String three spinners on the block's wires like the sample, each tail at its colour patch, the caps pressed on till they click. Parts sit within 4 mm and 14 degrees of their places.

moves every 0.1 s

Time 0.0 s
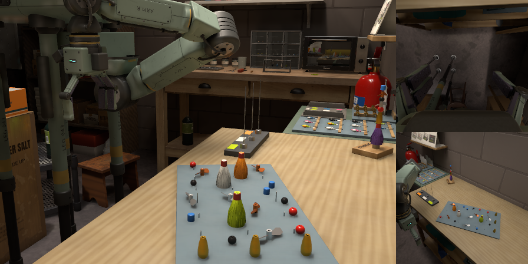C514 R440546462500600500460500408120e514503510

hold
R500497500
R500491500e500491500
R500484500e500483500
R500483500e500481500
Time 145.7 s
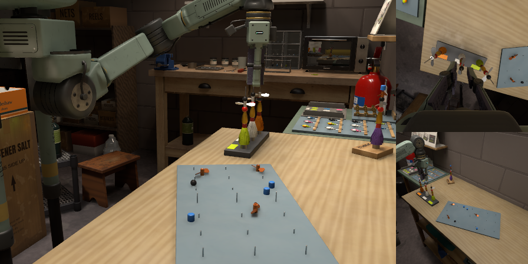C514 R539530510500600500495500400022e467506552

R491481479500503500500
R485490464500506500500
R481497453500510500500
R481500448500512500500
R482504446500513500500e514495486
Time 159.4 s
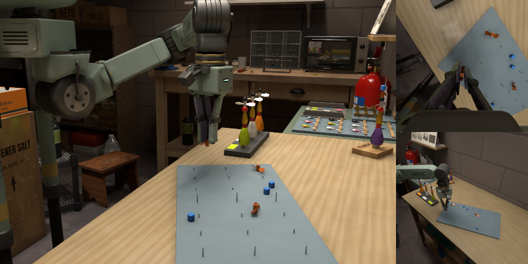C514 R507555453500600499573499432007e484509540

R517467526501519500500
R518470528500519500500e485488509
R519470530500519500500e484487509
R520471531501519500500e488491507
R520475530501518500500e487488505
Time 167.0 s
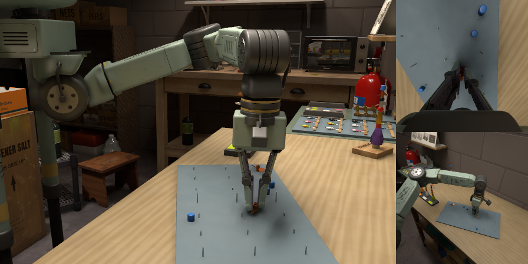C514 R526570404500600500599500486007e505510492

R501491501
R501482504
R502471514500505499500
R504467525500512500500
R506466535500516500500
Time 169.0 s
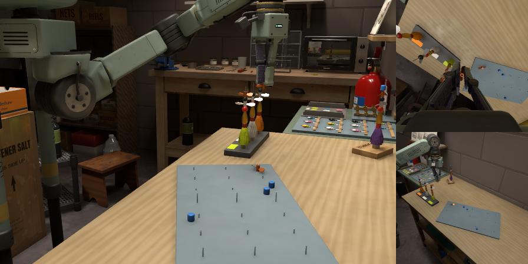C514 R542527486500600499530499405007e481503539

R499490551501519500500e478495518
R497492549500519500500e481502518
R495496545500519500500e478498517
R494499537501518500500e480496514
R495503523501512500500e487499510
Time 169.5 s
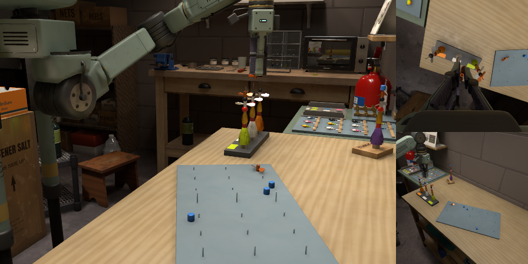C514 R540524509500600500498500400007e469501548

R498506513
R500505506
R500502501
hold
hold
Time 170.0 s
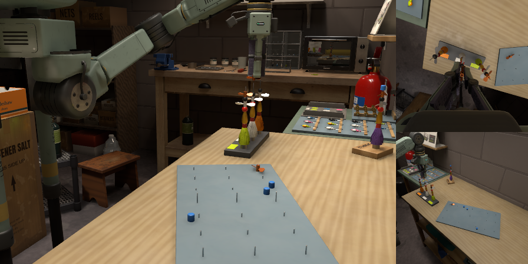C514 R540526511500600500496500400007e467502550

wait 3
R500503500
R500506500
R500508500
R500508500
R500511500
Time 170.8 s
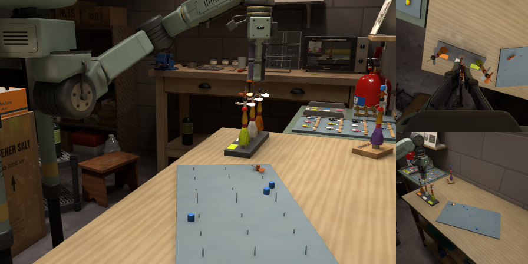C514 R540529511500600500496500400007e467504551

R500513501
R500513501
R500510500500501500515
hold
R499501500500500500500
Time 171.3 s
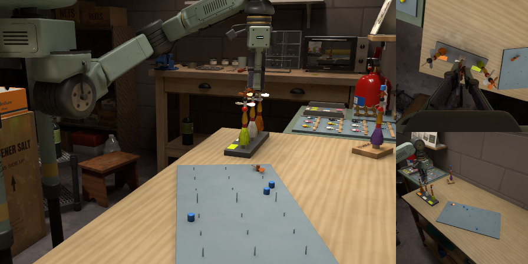C514 R540534511500600500495500400011e467506553

R500500500
R500500500
hold
hold
hold
R500491500
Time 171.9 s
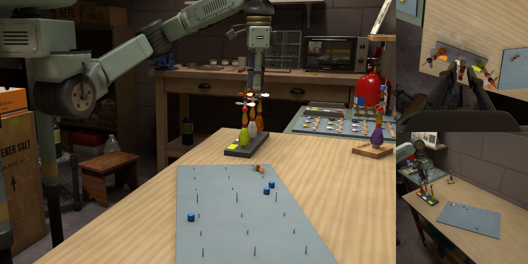C514 R540534511500600500496500400022e467506553

R500483499
R502479492500502500500
R505483484500504500500
R508490469500507500500
R510497457500510500500
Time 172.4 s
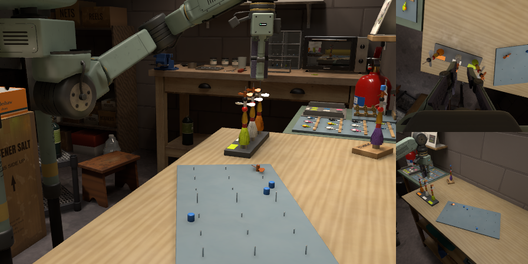C514 R541526505500600500491500400022e471502547

R509504449500513500500
R506508448500514500500
R501512449500515500500
R497516449500515500500
R493521452500515500500
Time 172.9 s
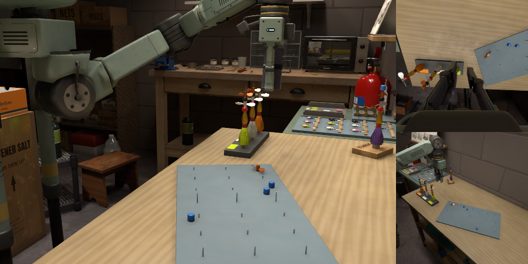C514 R544531478499600501466500406022e484503536

R491525454499515499500e515509487
R489529459499515500500e513511490
R487534462499515500500
R488540468499515500500
R489543475499514500500
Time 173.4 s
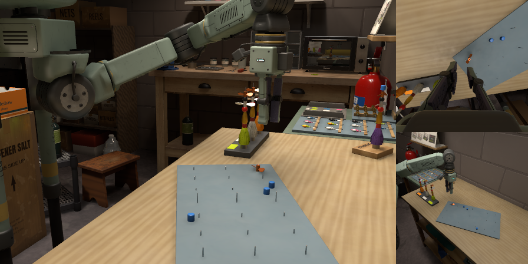C514 R538547457500600500442500419022e491510530

R493540485500512500500
R496534492500509500500
R498525496
R499517499
R500508500
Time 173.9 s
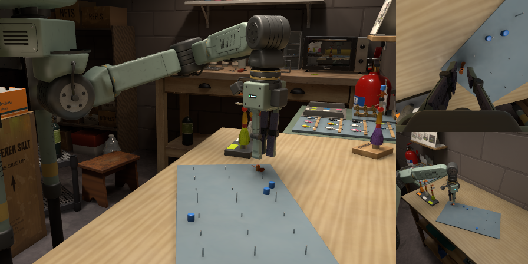C514 R536563452500600501432500427022e494518530

hold
hold
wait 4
R499507500500502500500
R499513500500503500500
R499514500500504500500
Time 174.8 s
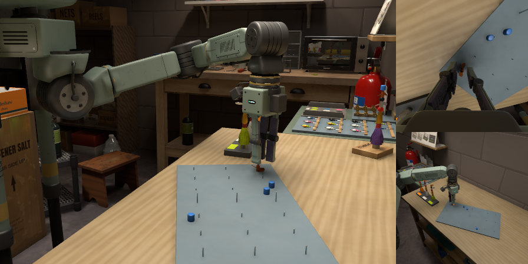C514 R536566452500600500430500428022e494520531

R499510500500503500478
R500505500500502500500
hold
R500501499
hold
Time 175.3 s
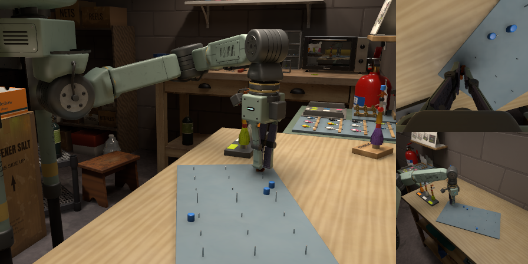C514 R535569452500600500428500431008e494522531

hold
R500500500
R500499500
R501491501
R503480504
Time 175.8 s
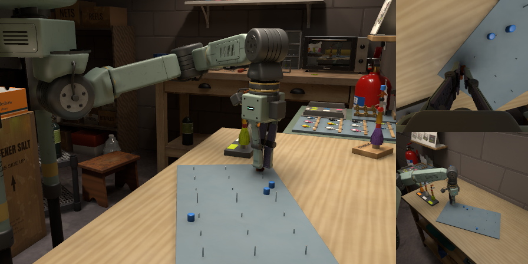C514 R536568452500600500428500431007e494521531

R510469512500498500500
R517462522500495500500
R523462531500491500500
R525464537500488500500
R524468542500486500500
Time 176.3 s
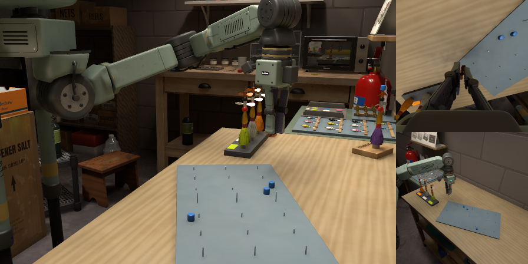C514 R543552462500600500435500424007e491513533

R522471545501485500500
R519473547501485499500
R515475547501485499500
R511476551500484500500
R507477552500484500500
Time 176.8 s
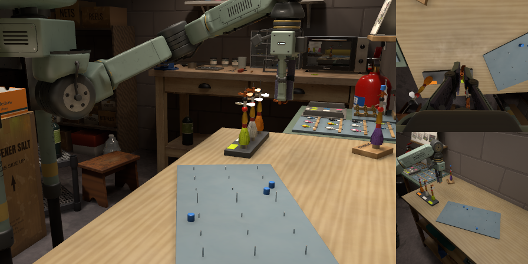C514 R553536489500600500460499408007e484507538

R502479553501484500500
R498481553501485500500
R493483554501485500500
R490485553500485500500
R487489547501487500500
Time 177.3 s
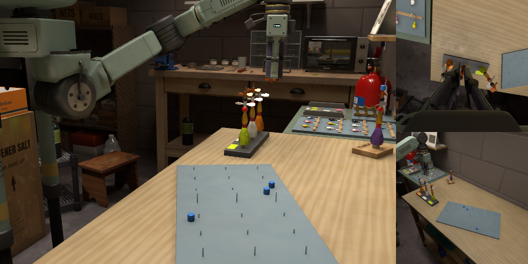C514 R551526517500600499486499401007e475503545

R487493540501490500500
R490499526
R493502516500498500500
R497503507
hold
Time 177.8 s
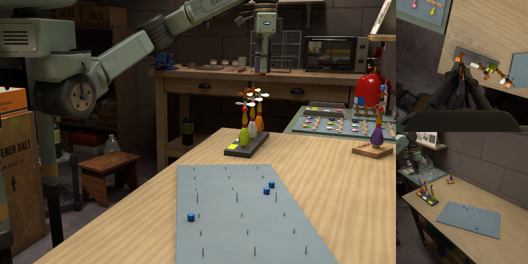C514 R547525530500600500496500400007e468503551

hold
hold
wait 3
R500503499
R500506499
R500508500
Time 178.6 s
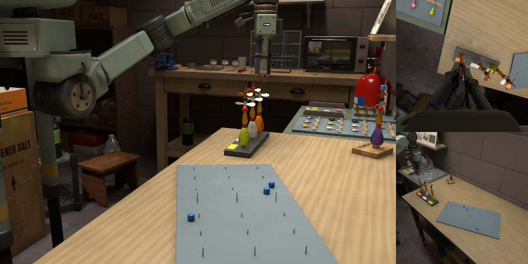C514 R547526529500600500496500400007e468504551

R500509500
R500511500
R500514500
R500513500e497503503
R500510500500500500515
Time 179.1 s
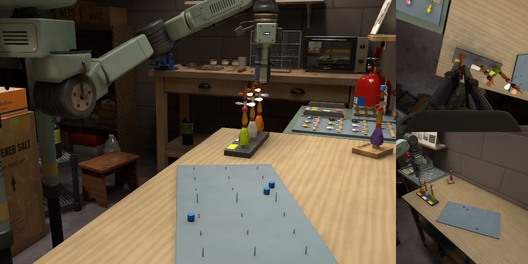C514 R547533529500600500496500400007e467506553

R500505500
hold
hold
hold
hold
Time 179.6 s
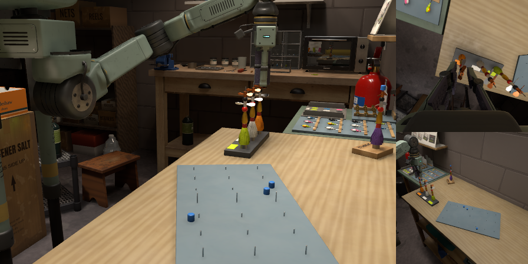C514 R547534529500600500496500400022e467507553

R500490500
R500481498
R499479488
R498484475
R497491459500499500500
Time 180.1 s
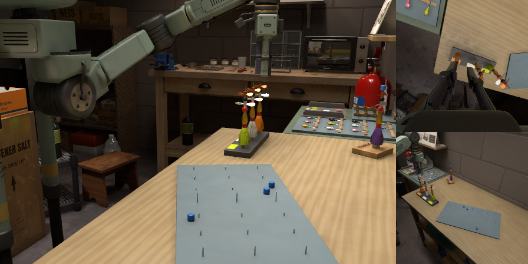C514 R546526522500600500496500400022e468503550

R496497448
R495503444500499500500
R496506443500498500500
R496508442
R496509443
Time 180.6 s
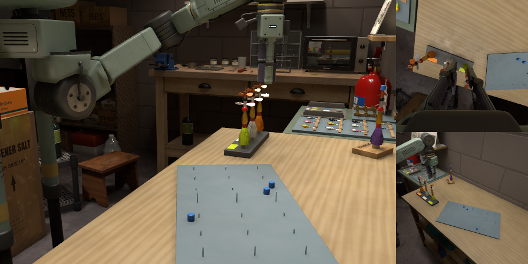C514 R544528493500600501498501400022e475501543

R495511443499499501500
R495513445499498501500
R496515445499498500500e518498479
R496516445e518498477
R496518445499499500500e519500474
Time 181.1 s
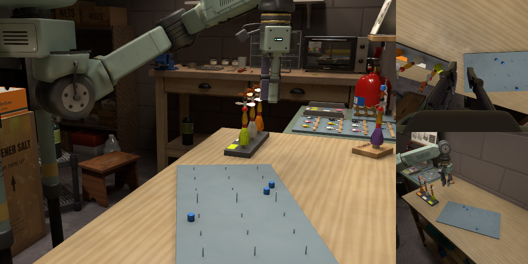C514 R542535467500600501501501400022e485500532

R496521446
R496524448500498500500
R496526448
R496531453
R497535458499499499500
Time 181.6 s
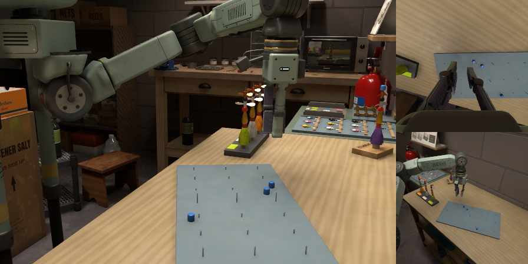C514 R540549439499600501503501400022e496503517

R498537467
R498535478499499500500
R499527490
R499518496
R500509499
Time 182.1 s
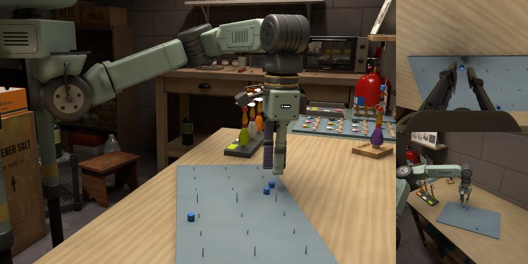C514 R539563430500600500504500400022e501509511

hold
hold
hold
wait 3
R500508501
R500516501
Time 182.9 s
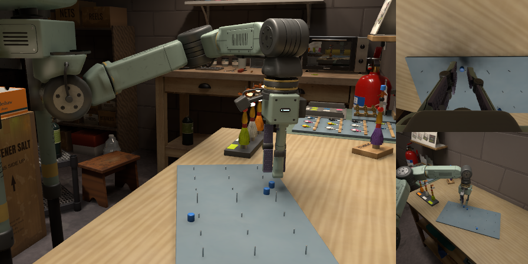C514 R539566430500600500504500400022e501510512

R500518500
R500513500500500500478
R500507500
hold
R500501500
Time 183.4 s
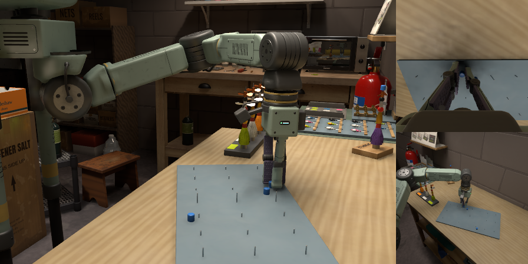C514 R540571430500600500504500400012e502513512

hold
hold
hold
hold
R500491501
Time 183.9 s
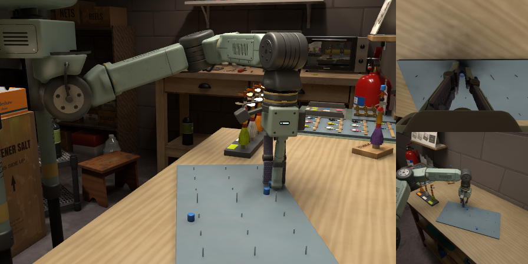C514 R539571430500600500504500400011e502513512

R500481503
R499468510
R498460519
R497458529500501500500
R496460536500502500500
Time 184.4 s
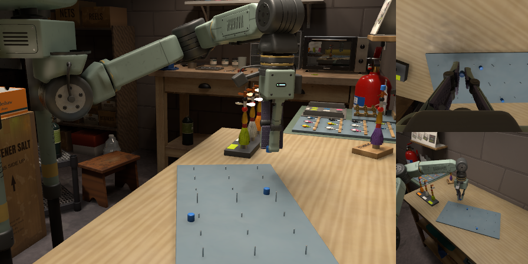C514 R538552440500600499503499400011e497506517

R495463540
R495466542501502501500e478485526
R495469545501502500500
R495470547501502500500
R494473548501502501500
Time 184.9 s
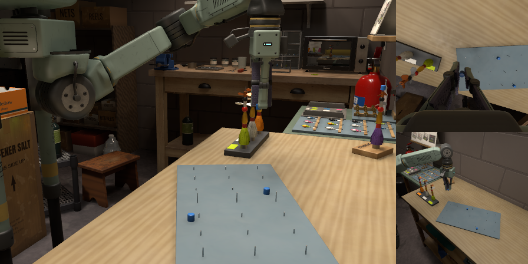C514 R536535463501600500500500400011e485500532

R494475548500502501500
R494477549500502500500
R495480549501502500500
R495487545501502501500
R496493538
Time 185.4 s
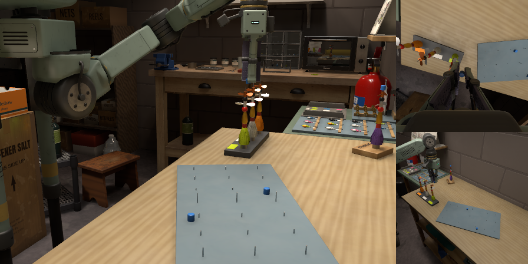C514 R533526487500600500496500400011e474499544

R498500525e487502512
R499505514
R499505505
R500503502
hold
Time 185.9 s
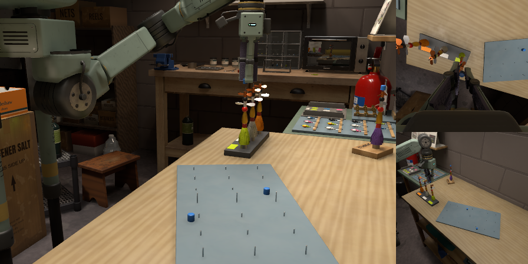C514 R532527492500600500496500400011e470500547

hold
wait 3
R500504500
R500507500
R500509500
R500509500
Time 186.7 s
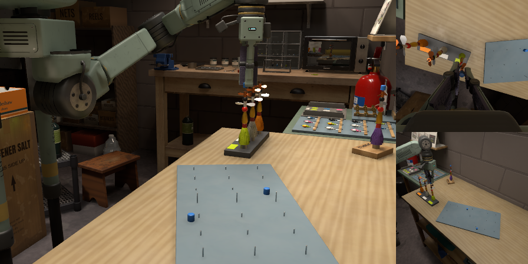C514 R532530492500600500496500400011e470502548

R500508500500501500500
R500508500
hold
hold
R500503499
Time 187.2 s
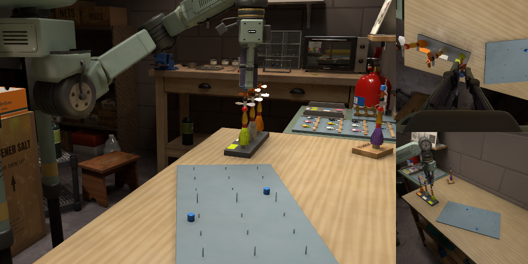C514 R532531492500600500496500400011e470503549

R500500499
R499499500
R499498500
hold
hold
R500498499500500500511
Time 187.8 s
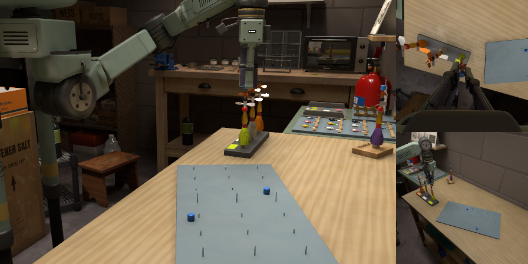C514 R532531492500600500496500400011e470502549

hold
hold
hold
hold
hold
R499496500
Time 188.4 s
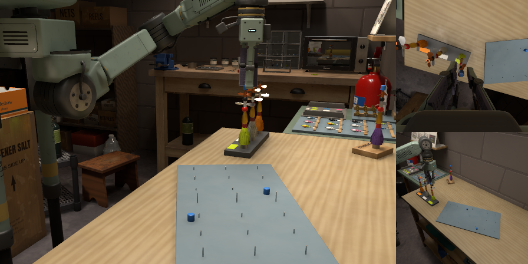C514 R532530492500600500496500400022e470502548

R499489499
R496487489500498500500
R492492474500496500500
R487500460500495500500
R484505453500493500500e509488484
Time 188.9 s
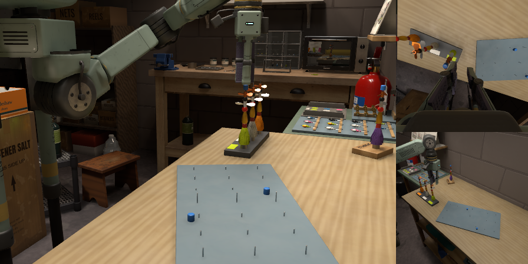C514 R528527480500600500501500400022e472498544

R483508449500491500500e509486482
R482509448500491500500e511486479
R482510448499491500500e519497478
R483512448499490500500e525504476
R483513448499491500500e529509473
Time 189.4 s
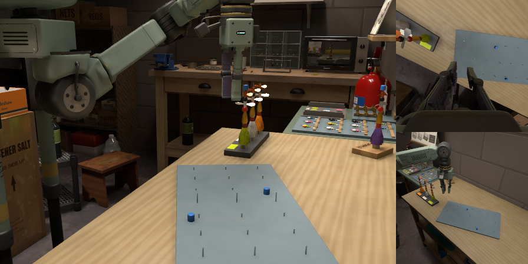C514 R519532453500600501518501402022e481494533

R482514448499491500500e528509470
R483515449499491500500e525506468
R483516450500491500500e525508465
R483517450499491500500e523507463
R483518450499490500500e520506461
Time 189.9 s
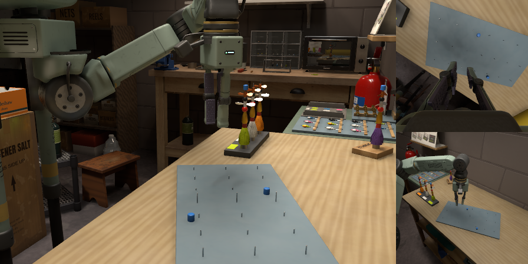C514 R510540427500600501534500406022e494498515

R484519451499490500500e521512459
R484521451499491500500e519513458
R484525452499491500500
R484528454500491500500
R487530462500492500500
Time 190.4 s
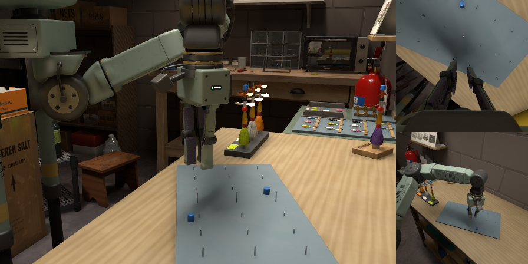C514 R502553402500600501549501413022e502502493

R490532470499493500500
R494528482
R498519492
R500511498499500500500
R500505500
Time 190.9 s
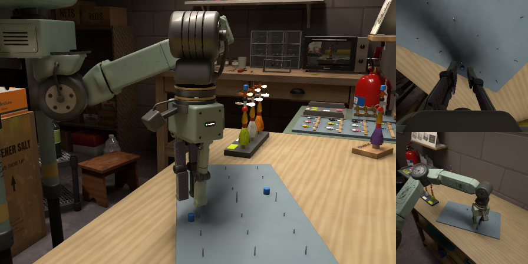C514 R500564395500600500554500416022e505506485

R500502500
hold
hold
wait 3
R501508500
R501516500
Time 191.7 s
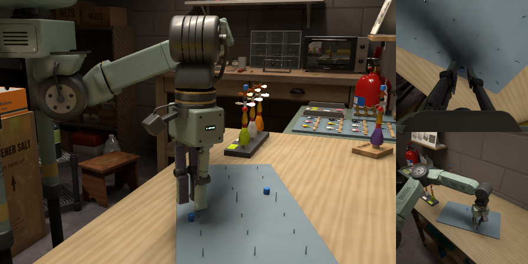C514 R500566395500600500554500416022e505507486

R500517500
R499513500500500500478
R500507500
hold
hold
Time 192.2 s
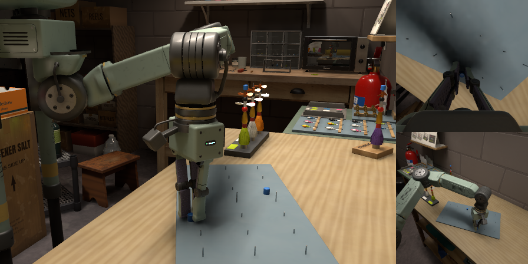C514 R500571395500600500553500415012e506509486

R500500500
hold
hold
hold
hold
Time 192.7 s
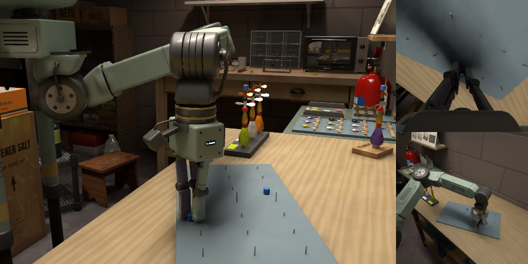C514 R500571395500600500553500416011e506509486

R500491500
R501480502
R503467509
R506460518500502500500
R510460528500504500500
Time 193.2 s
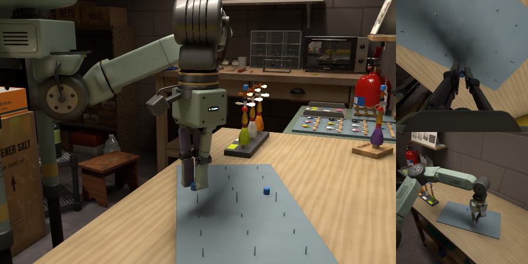C514 R502556400500600499552499414011e504504489

R513463536501506500500
R514468541501507500500
R515471544501508500500
R516474547501508500500
R517477548501508500500
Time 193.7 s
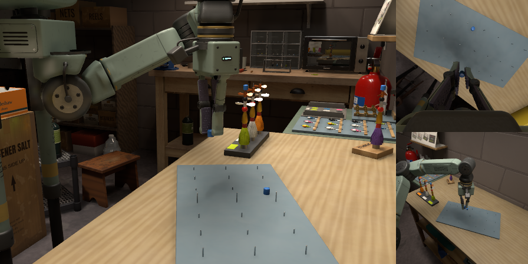C514 R509541423501600499541499409011e498501508

R517481548501508501500
R518482550500508501500
R518484550500508500500
R518486550501508500500e484503531
R518487550501508500500e477493531
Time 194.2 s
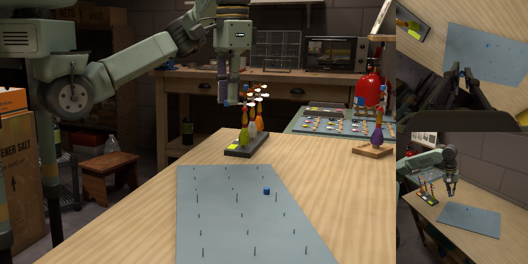C514 R518532449500600499527500404011e491504526

R518488550501508500500e476493529
R517489550501508500500e475493527
R518490551501508500500e475494525
R518491551500507500500e479499522
R518492551500507500500e479498520
